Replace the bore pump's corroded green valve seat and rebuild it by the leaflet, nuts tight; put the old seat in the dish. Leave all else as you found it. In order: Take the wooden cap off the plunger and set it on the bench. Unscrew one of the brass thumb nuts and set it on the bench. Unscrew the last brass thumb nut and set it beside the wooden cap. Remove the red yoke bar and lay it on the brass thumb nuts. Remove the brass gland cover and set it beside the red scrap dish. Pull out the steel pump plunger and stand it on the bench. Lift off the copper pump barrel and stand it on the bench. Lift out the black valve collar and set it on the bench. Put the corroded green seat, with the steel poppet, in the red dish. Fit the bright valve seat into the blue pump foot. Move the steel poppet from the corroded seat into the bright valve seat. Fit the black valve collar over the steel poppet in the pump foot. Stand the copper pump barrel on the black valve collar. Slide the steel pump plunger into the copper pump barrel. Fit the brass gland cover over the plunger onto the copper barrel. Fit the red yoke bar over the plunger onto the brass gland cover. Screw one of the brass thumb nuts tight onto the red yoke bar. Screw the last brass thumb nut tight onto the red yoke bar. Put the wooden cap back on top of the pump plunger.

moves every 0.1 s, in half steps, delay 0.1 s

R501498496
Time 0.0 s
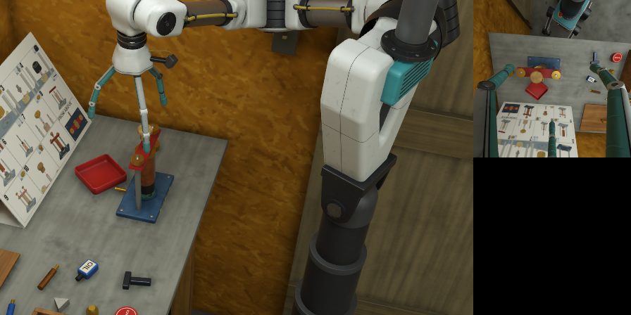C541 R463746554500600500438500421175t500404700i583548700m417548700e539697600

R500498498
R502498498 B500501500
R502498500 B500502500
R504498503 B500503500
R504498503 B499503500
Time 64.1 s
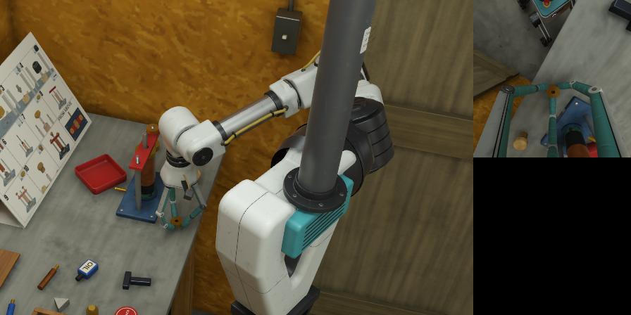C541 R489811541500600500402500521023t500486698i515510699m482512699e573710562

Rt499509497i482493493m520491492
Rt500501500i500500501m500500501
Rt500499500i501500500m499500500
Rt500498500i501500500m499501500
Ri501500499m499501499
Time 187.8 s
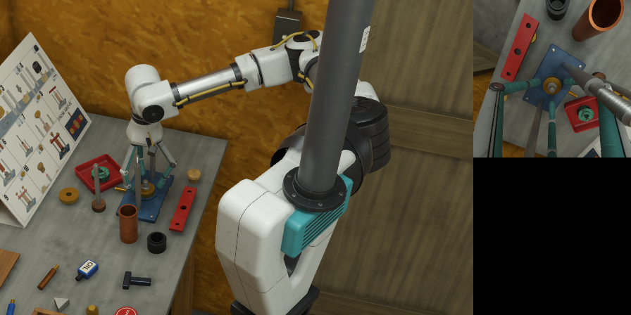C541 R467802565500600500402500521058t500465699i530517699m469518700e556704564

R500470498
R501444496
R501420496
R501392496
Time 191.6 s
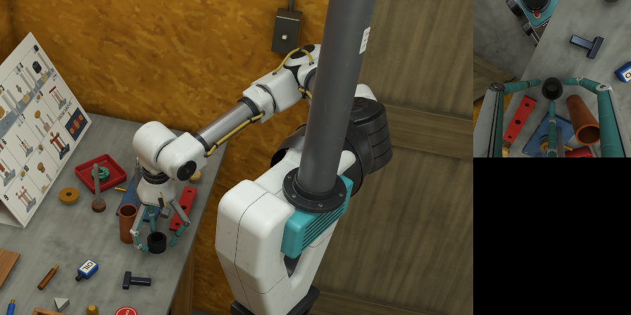C541 R478809524500600500402500521058t500465699i530518699m469518700e557712562

hold
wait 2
Rt500504500i496498500m505497500
hold
Rt500504500i496498500m505497500
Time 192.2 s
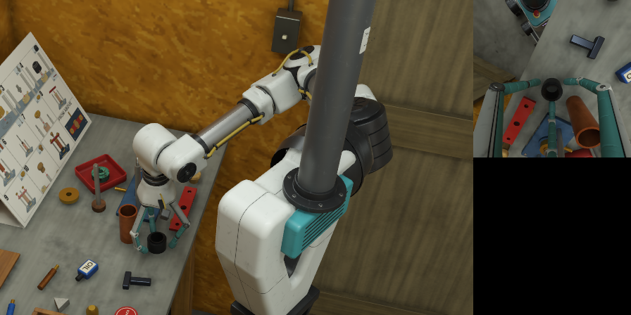C541 R478810524500600500402500521053t500467699i528516699m472516700e557712562

Rt500504500i496498500m505497500
Rt500504500i496497500m505497500
Rt500504500i496497500m505497500
Rt500501500i499499500m502499499
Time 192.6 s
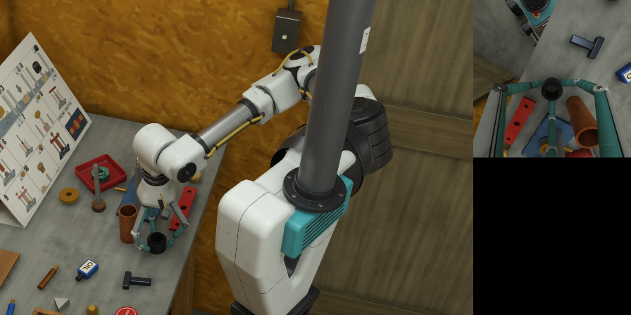C541 R478810524500600500402500521042t500472699i524514700m477513700e557712562

R500498498t500506499i492496498m509495497
Rt500511497i485492495m515491495
Rt500514496i482490494m518490494
hold
Ri484489495
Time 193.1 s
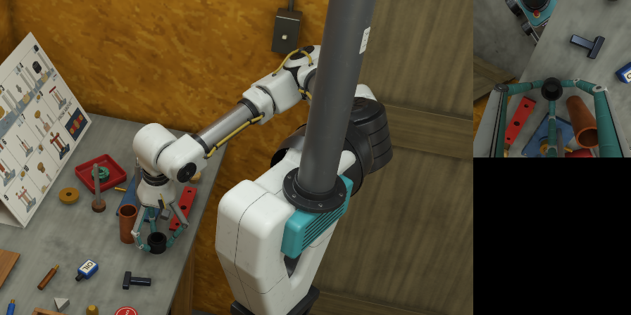C541 R478810524500600500402500521039t500474699i523514699m478513699e557712562

hold
hold
R500488498
R500476498
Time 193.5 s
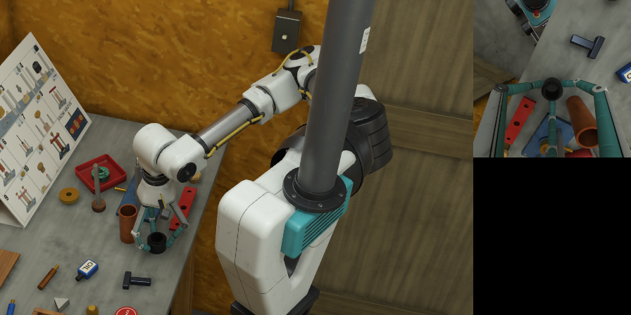C541 R478810524500600500402500522039t500474699i523514699m479513699e557712562

R500454498
R501436496
R498410498
R500390502
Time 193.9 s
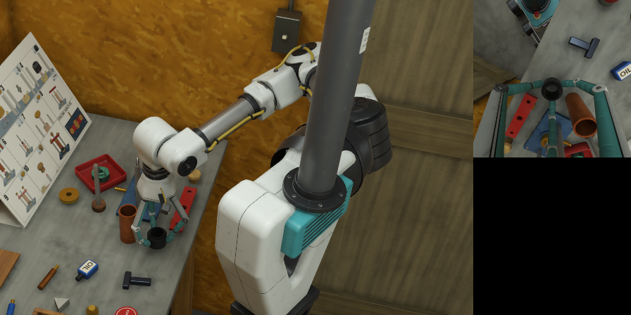C541 R478802524500600500402500522039t500474699i523514699m479513699e558708563

R497372510e512438516
R496366516e510430516
R492366525e508430513
R489368535e510432512
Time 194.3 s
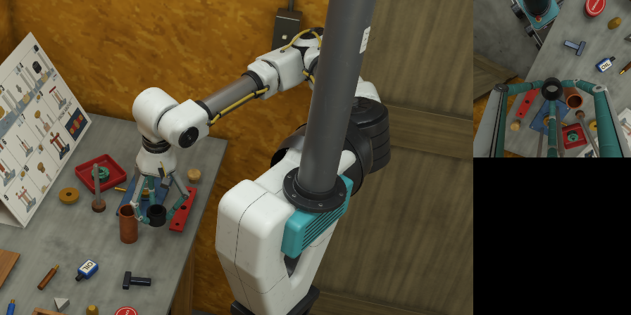C541 R477782526500600500402500522039t500474699i523514699m479513699e559698566

R487374547e515432510
R483382560i484488495m516489495
R480406576
R475430587
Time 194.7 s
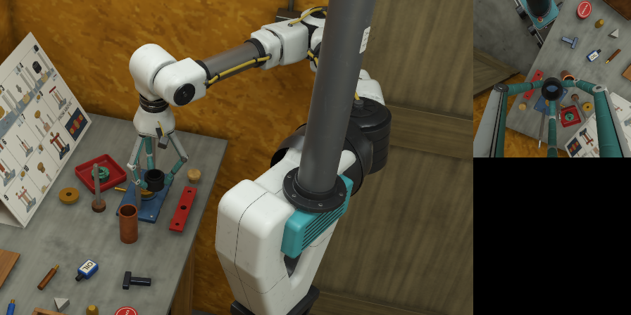C541 R475763535500600500402500521039t500473699i523514699m479513699e561688567

R472464601
R469492611
R471522611
R472546601
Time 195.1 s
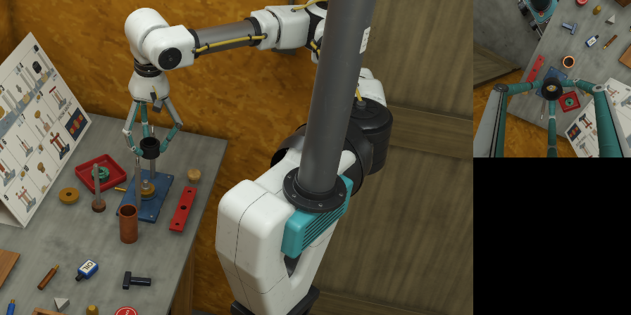C541 R471757552500600500402500521039t500473699i523513699m479512699e561686567

R481570574
R489588547e492532497
R495608521e497540495
R499618508e497548493
